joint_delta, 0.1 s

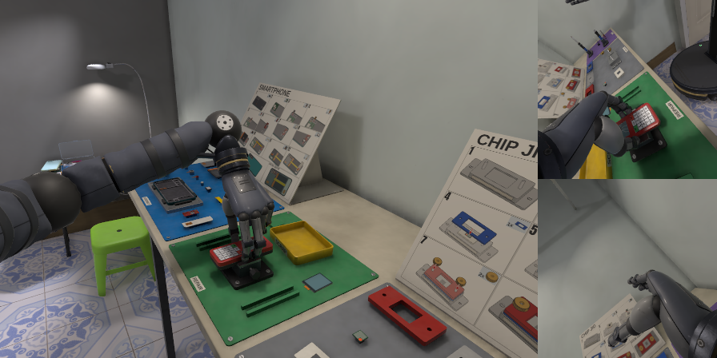R joints 39 45 -41 133 -19 -42 142, 531 -84 284, 52 85 9, 76 -51 41, 96, tips 15 -12 123, 21 106 124, 4 106 125, -13 107 122, -28 104 102. L joints 26 73 -6 75 107 -102 -80, 431 520 50, 0 0 -100, -24 97 0, 41, tips 15 -19 124, 23 -75 125, 6 -75 125, -10 -40 60, -21 -40 54. Torso joints 555. Camera 314 -10 406, 28 88 -38, 95 -30 1

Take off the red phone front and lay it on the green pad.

R499501501501500500501500 L505502501502502496504485t505452479i498527492m499525490r500499497l500499498
